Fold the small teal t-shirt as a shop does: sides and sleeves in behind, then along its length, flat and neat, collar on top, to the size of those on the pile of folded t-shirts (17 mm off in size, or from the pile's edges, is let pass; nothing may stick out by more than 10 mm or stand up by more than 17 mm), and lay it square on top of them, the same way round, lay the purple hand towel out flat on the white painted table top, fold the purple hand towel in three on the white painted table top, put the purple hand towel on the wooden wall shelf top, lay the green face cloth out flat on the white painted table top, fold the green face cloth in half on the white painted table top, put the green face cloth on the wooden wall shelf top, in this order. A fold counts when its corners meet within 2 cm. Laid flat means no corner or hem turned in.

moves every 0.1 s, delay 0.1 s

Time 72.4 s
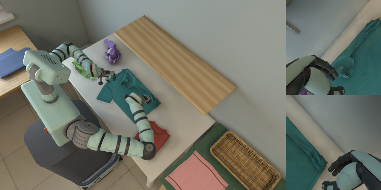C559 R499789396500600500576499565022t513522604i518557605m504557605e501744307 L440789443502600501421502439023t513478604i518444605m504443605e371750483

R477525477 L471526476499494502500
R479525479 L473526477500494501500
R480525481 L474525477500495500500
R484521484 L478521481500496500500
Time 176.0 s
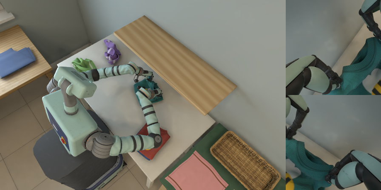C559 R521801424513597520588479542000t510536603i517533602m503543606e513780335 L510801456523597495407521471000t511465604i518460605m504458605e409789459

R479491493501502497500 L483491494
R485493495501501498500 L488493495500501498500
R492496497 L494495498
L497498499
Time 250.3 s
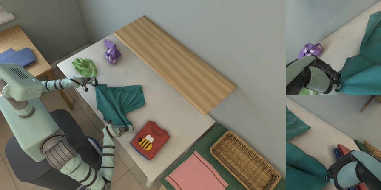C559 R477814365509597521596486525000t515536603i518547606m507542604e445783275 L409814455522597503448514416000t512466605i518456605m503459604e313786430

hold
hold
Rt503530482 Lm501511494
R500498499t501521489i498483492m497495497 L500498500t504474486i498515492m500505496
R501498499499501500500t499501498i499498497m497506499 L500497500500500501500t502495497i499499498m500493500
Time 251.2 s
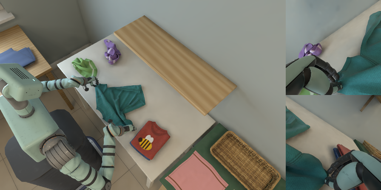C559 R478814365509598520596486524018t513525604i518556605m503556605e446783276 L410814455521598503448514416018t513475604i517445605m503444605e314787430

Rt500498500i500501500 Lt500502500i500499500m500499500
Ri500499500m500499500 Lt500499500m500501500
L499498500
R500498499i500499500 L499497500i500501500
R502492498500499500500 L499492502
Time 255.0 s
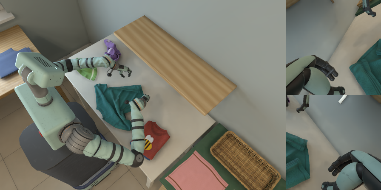C559 R500790403504599514556486582024t513521604i518558605m504558606e485764304 L467790458515599498403514482024t513479604i517442605m504442605e366768463

hold
L504503504
hold
hold
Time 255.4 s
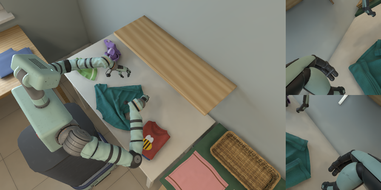C559 R501791404503599514556486582024t513521604i518558605m504558606e485764305 L468791458514599497403514482024t513479604i517442605m504442605e367768463

hold
hold
L508504494501503502500
L519511487501508504500
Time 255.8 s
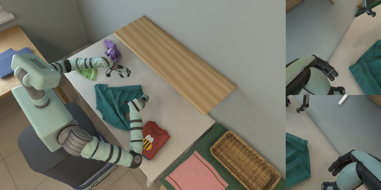C559 R500790403504599514556486582024t513521604i518558605m504558606e485764305 L467790457514599498403514482024t513479604i517442605m504442605e368767462

L527519482502512506500
L531525478503514507500
L530530479503515507500
L526533482502515505500
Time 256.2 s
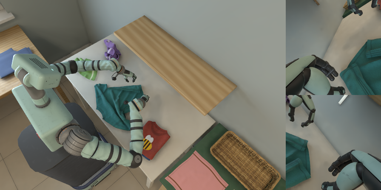C559 R500791403504599514556486582024t513521604i518558605m504558606e485764305 L480801450504600499400504501024t513479604i517442605m504442605e384765456

L519529487501511502500
L511522492501507500500
L504512496
L500503499500501500500
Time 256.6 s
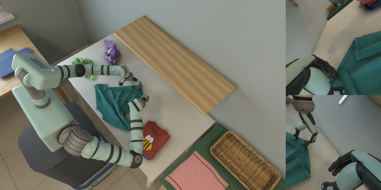C559 R500791403504599514556486582024t513521604i518558605m504558606e485764305 L487813445500600500401500516024t513479604i517442605m504442605e392764449

hold
hold
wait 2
L498498501
hold
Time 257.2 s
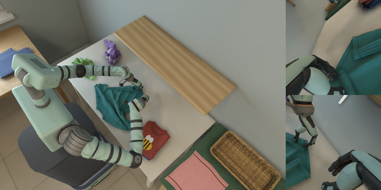C559 R500791403504599514556486582024t513521604i518558605m504558606e485764305 L488813445500600500401500517024t513479604i517442605m504442605e392764449

hold
hold
L498501498
L498503497500500499500
L498502498
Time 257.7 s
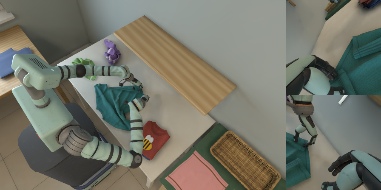C559 R500791403504599514556486582024t513521604i518558605m504558606e485764305 L487814445500600500401500517024t513479604i517442605m504442605e391765449

hold
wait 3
L499499500
L499500500
L499500499
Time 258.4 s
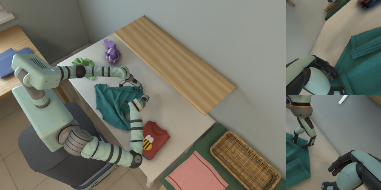C559 R500791403504599514556486582024t513521604i518558605m504558606e485764305 L487815444500600500401500517024t513479604i517442605m504442605e391765449

L498501499
L498501500
L499500500
L499500500
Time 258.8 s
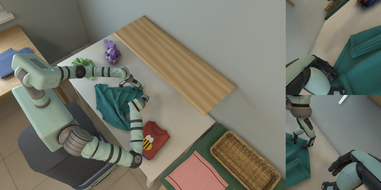C559 R500791403504599514556486582024t513521604i518558605m504558606e485764305 L487816444500600500401500517024t513479604i517442605m504442605e391765449

hold
L499501500i501500500
hold
hold
L498501500i500499501
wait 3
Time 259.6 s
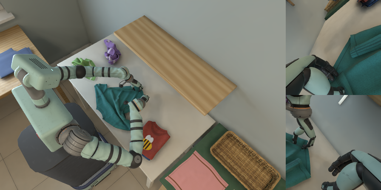C559 R500791403504599514556486582024t513521604i518558605m504558606e485764305 L487816444501600500401501517024t513479604i518443606m504443605e392765449

Lt500496500i500506500m500505500
L497502500
L496502500t500495500i500507499m500505500
L495501500t500496500i500507499m500505500
L495501501t500496500i500506500m500505500
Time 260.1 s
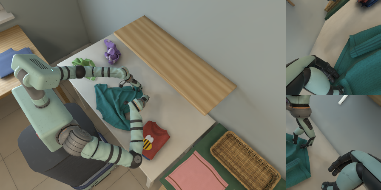C559 R500791403504599514556486582024t513521604i518558605m504558606e485764305 L486816444501600500401501517014t512475604i518449605m504448605e391766449

L497502501t500496500i500505500m500505500
Lt500496500i500506500m500505500
Lt500495500i500507499m500505500
Lt500494500i500507499m500505500
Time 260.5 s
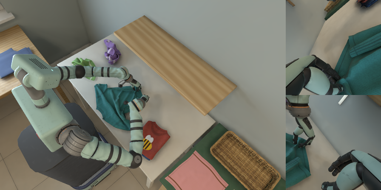C559 R500791403504599514556486582024t513521604i518558605m504558606e485764305 L486816444501600500401501517007t513473605i518454606m504454606e390766449

L498502500t500494500i500507498m500506500
Lt500498499i500507498m500506499
L498502500m500506499
Lt501483494i498509496m500505497
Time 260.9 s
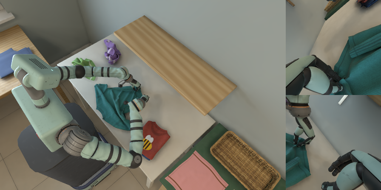C559 R500791403504599514556486582024t513521604i518558605m504558606e485764305 L486816444501600500401501517001t513473605i519459605m503459606e390766449

Lt503469487i497517492m501508495
Lt506459478i496523486m501511492
hold
hold
Lm500512493
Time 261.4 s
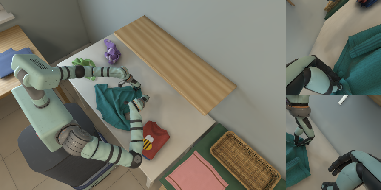C559 R500791403504599514556486582024t513521604i518558605m504558606e485764305 L486816445501600500401501517000t513469605i518459605m504459605e390766449

hold
hold
L499493501500499499500
L499487504499498498500
L500482509499496496500i496525485m500512493
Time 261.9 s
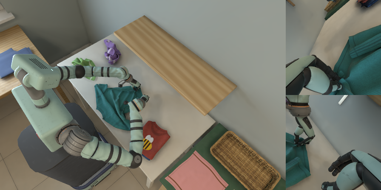C559 R500791403503599514556486582024t513521604i518558605m504558606e485764305 L486814445501600500401501516000t513469605i518459605m504459605e390765450

L499477514499494494500
L498479521499491494500
L498484528500488494500t505462477
L498492530500487494500
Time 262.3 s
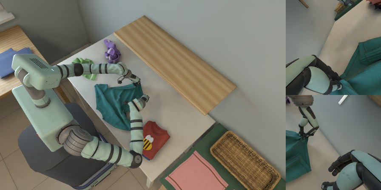C559 R500791403504599514556486582024t513521604i518558605m504558606e485764305 L486806453509600499401509504000t513469605i518459605m504460605e385765454

L497499529500488495500
L497504523501491496500
L498505516501493497500
L498503508
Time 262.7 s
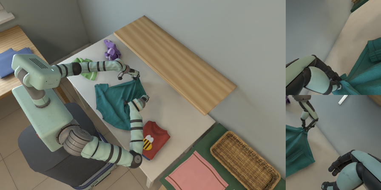C559 R500791403504599514556486582024t513521604i518558605m504558606e485764305 L486806464516599502402516488000t512468605i518459605m504460605e383766455

hold
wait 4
L499498499
hold
hold
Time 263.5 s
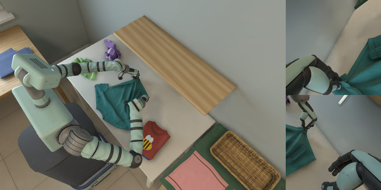C559 R500791403504599514556486582024t513521604i518558605m504558606e485764305 L486807466517599502402517486000t511468605i518460605m504460605e383766455

R498498504499497500500t500498500i500503500m500503499
R497499509499493500500t500495500i500505500m500505499
R495500514498489500500m500505500
R494500517497486499500t500497500
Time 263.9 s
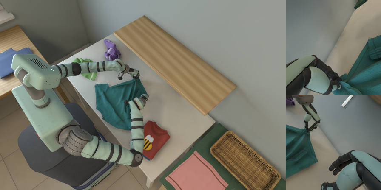C559 R499791407502599513548488587032t513517604i518562605m504562605e486763308 L486807465517599502402517486000t511468605i518460605m504460605e383766455

R494502519497484499500
R494502520497483500500
R494503519497483500500
R494504518497483499500
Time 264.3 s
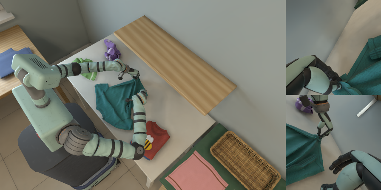C559 R497793416500600508524492597034t512516604i518562605m504563605e489760316 L486807466517599502402517487000t511468605i518460605m504460605e383766455

R494505518497483499500
R494505518497483500500
R495505517497483500500
R495505516498483499500
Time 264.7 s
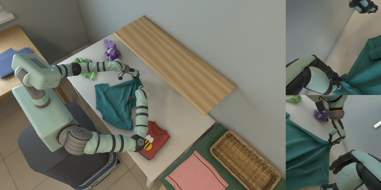C559 R495796424500600503498497600034t512516604i518562605m504563605e489758327 L486807466517599502402517486000t511468605i518460605m504460605e382766455

R495506515498483499500
R495507515498483500500
R496507515499483500500
R496508515500483499500
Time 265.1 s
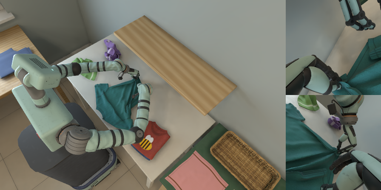C559 R493800431499600500471500596034t512516604i518562605m504563605e487757338 L486807466517599502402517486000t511468605i518460605m504460605e382766455

R496510514500483499500
R496512512500483500500
R496515510500484500500
R496519507500486499500
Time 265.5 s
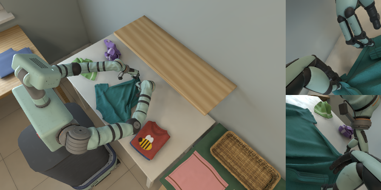C559 R492806436499600499448500585034t512516604i518562605m504563605e481756350 L486807466517599502402517486000t511468605i518460605m504460605e382766455

R497520504501489499500
R498519501501493499500
R498511500500497499500
hold
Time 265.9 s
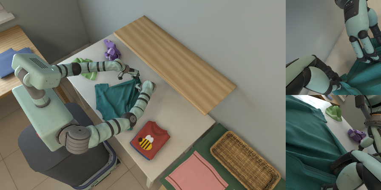C559 R491814438500600500438500578034t512516604i518562605m504563605e477756357 L486807466517599502402517486000t511468605i518460605m504460605e382766455

hold
R499498498500500500500
hold
Rt500503500i500497500m500497500
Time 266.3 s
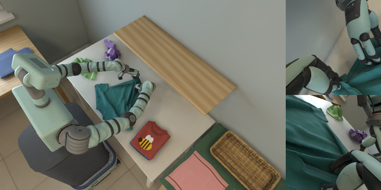C559 R491815438500600500438500578034t512516604i518562605m504563605e476756357 L486807466517599502402517486000t511468605i518460605m504460605e382766455

R499499499t500506500i500495500m500495500
R499500499i500494500m500495500
R499500499t500505500i500494500m500495500
Rt500504500i500494500m500495500
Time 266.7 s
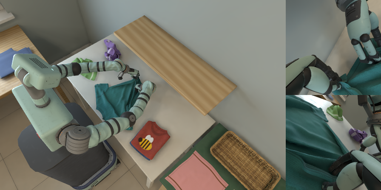C559 R491815438500600500438500578023t513522604i518556606m504557605e476756357 L486807466517599502402517486000t511468605i518460605m504460605e382766455

Rt500504500i500494500m500495500
Rt500504500i500494500m500494500
Rt500504500i500494500m500494500
Rt500504500i500494500m500494500
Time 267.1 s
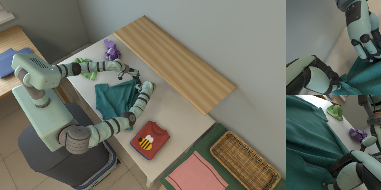C559 R491815438500600500438500578012t513526604i518549606m504551606e476756358 L486807466517599502402517487000t511468605i518460605m504460605e382766455

Rt500504500i500494500m500494500
Rt500505500i500493499m500494499
Rt500505500i500493499m500494500
Rt500506500i500493498m500494500
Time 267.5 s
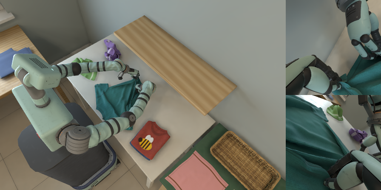C559 R491815438500600500438500578002t513529605i518543606m504544606e476756358 L486807466517599502402517487000t511468605i518460605m504460605e382766455

Rt500507500m500494500
Rt500505499i500497499m500498499
Rt502520493i498487495m501493496
Rt504533484i496479489m501488493
Rt505541476i495473484m501484491
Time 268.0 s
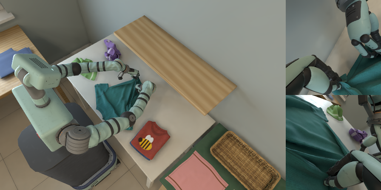C559 R491815438500600500438500578000t513529606i518541605m504542606e476756358 L486807466517599502402517487000t511468605i518460605m504460605e382766455

Ri495474484
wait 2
R499498498
R499498497
hold
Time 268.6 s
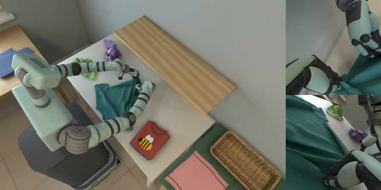C559 R491815438500600500438500578000t513530606i518541605m503542607e476757357 L486807466517599502402517486000t511468605i518460605m504460605e382766455

hold
hold
R500490498501501499500 L499498499500499499500
R502483497502502498500 Li496523486
R507479496503504497500
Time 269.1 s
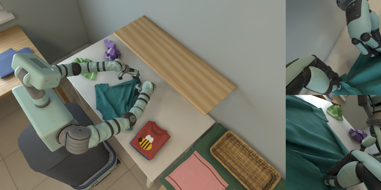C559 R491813437501600501439500579000t513530606i518541605m503542607e478757354 L486807466517598502403518486000t511468605i518460605m504460605e382767455

R512477494504505496500 L500499499501499500500
R519478490504507496500 L500499499501498499500
R525482487504508497500 L500499499500497499500t507462478
R528488487505509497500 L500500500500497498500
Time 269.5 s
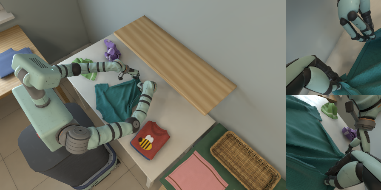C559 R499804435507600506446499584000t513530606i518541605m503542607e484756345 L486807466518598503403518484000t511468605i518461605m504460605e382767454

R530494487505509496500 L501500501500497498500
R531500488505510496500 L503500503501496497500m501512493
R531505489505510497500 L505501504501494496500
R530509492505510497500 L507502506501494496500m501513493
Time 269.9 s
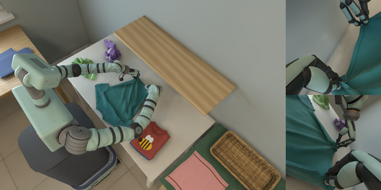C559 R513803430513598512459495591000t513530606i518541605m503542607e486757339 L488808467522598505405522478000t511467605i518460605m503460605e383769453

R528511495505509496500 L509502507502494496500
R526511500506509496500 L511502509502492495500
R524511505506509496500 L513503510502491495500
R519509506504507497500 L512503509502493495500
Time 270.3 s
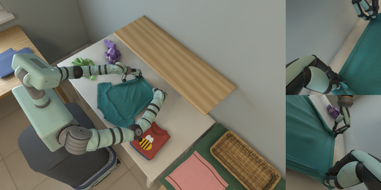C559 R526808429520596518471488595000t512530606i518541605m503542607e484758342 L493810471527596509409529469000t510466604i518461604m503459605e388769449

R513506506503505498500 L509502508502495496500m502514492
R505502504502503498500 L505500504
hold
R498498499 Lt508464478
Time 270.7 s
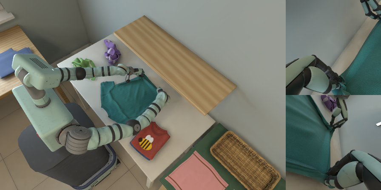C559 R531811431523595520477485596000t512530606i518540605m503542607e483757346 L497811474530594512413533464000t510465604i518461604m503459606e391768447

hold
hold
hold
hold
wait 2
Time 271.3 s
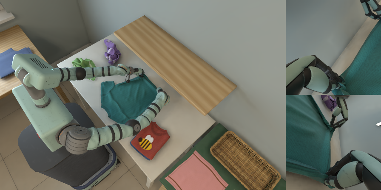C559 R531811431524595520477485596000t512530606i518540605m503542607e483757346 L497811473530594513413533464000t509465604i518461604m503458606e391768446

hold
R498501499 L499501499
R498504500 L499505499
R499505500 L500506499
R499505500 L500505498
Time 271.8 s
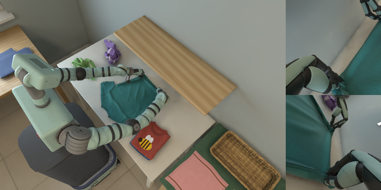C559 R531813432523595520477485596000t512530606i518541605m503542607e482757348 L497814473531594513413533464000t509465604i518461604m503458606e391768446

R498502500
L499500499
hold
hold
hold
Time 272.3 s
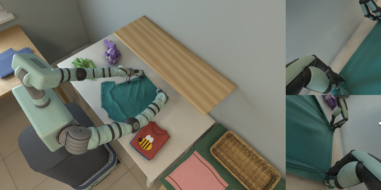C559 R531815432524595520477485596000t512530606i518541605m503542607e481757349 L497815473530594513413533464000t509465604i518461604m503458606e392768445

Lt508465479
Lt507475487i498513492m502507494
Lt504498498i500493501m501492499
Lt503515500i500482501m500484499
Lt504518501i500481501m499484499
Lt504519501i499481499m499487499
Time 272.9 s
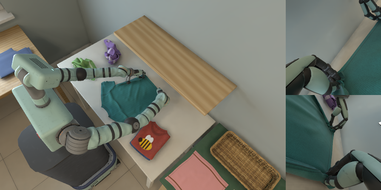C559 R531815432524595520477485596000t512530606i518541605m503542607e481757349 L497815473530594513413533464015t512473604i518447605m503445605e392768445

Lt501511500i499492499m500495500
Lt501508500i500498500
L498499500m500501501
Lt500501501i500499501m501500500
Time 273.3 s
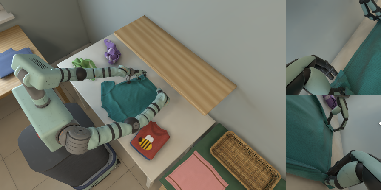C559 R531815432524595520477485596000t512530606i518541605m503542607e481757349 L497814473530594513413533464029t514481603i518440605m503439605e392768445

Lt500492499i500503499m500502499
Lt500485497i500507498m500504498
Lt501483496i500509498m500505499
Lt500490498i500506499
Lt500498500i500501500
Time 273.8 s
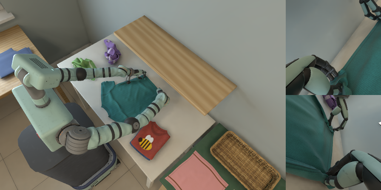C559 R531815432524595520477485596000t512530606i518541605m503542607e481757349 L497815473530594513413533464009t514467601i518446603m504444604e392768445

Lt499503502
Lt499516504i500493502m500496502
Lm500496501
hold
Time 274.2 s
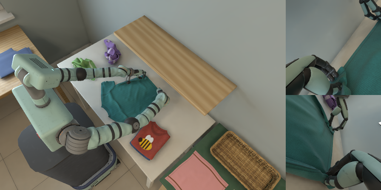C559 R531815432524595520477485596000t512530606i518541605m503542607e481757349 L497815473530594513413533464021t513475604i518442605m504442605e392768445

Lt500506500
Lt499506500
hold
Lt499505501
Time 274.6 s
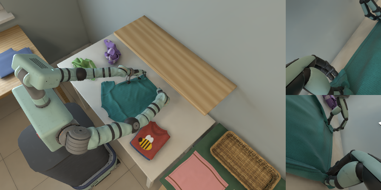C559 R531815432524595520477485596000t512530606i518541605m503542607e481757349 L497815473530594513413533464026t513479604i518441605m504441605e392768445

Lt500505501
L498494500499501501500t500505501
L498484501499503502500
L496474501499506503500
L492469501499510504500t500499500
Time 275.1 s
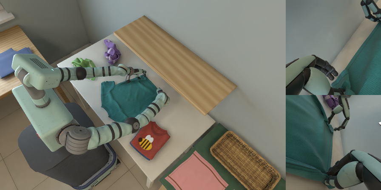C559 R531815432523595520477485596000t512530606i518541605m503542607e481757349 L497810474529595511411531466031t513484605i518441605m504441605e391766449

L487470499499514505500t500497500
L479473495499516506500
L471476489499518507500
L465479485499519508500
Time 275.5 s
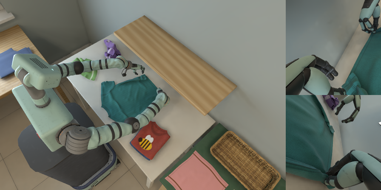C559 R531815432523595520477485596000t512530606i518541605m503542607e481757349 L490799472522597505404523486029t513481605i518441605m504441605e383762458

L461484482498518508500
L461488480498518507500
L462492478499518507500
L462496477500517506500
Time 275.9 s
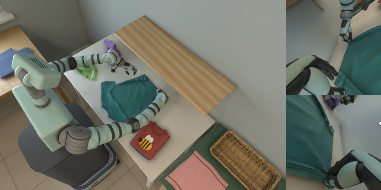C559 R531815432524595520477485596000t512530606i518541605m503542607e481757349 L473793464513599499402513512028t513481605i518441605m504441605e371761466

L462498476500517504500
L462498474500517504500
L460499472500516504500
L458500470500516504500
